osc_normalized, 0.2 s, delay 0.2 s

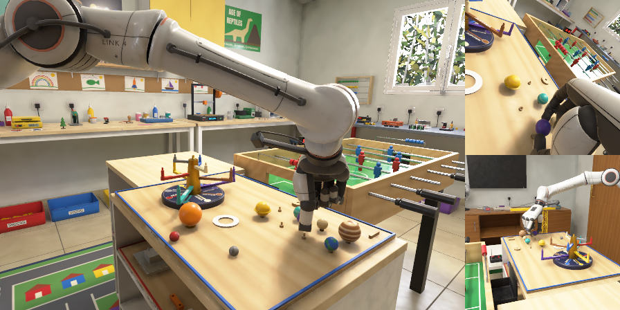R 763 -294 821, 1 1 -100, 79 61 1, 13, tips 24 41 154, 25 89 156, 9 61 95, -14 58 85, -30 57 77. Base. Camera 292 -677 1101, 56 80 -21, 82 -57 2

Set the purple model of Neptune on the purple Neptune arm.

[0.142, 0.281, 0.059, 0.007, -0.002, -0.032, 1.00, 0.000, 0.000, 0.000, 0.000, 0.000, 0.000, 0.000, 0.003, -0.009, -0.003, 0.003, -0.008, -0.002, 0.003, -0.006, 0.000, 0.000, 0.000]
